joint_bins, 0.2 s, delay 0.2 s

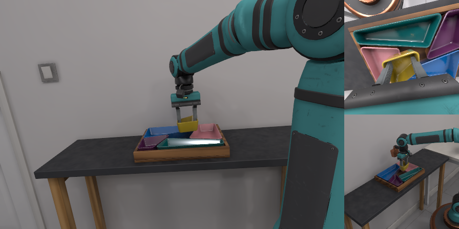R joints -22 -10 111 -1 79 21, 516 180 106, 0 -1 -100, -2 100 -1, 50. Camera -272 198 348, 97 5 -25, 3 -100 -9

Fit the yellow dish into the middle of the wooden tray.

126 130 128 128 127 141 121
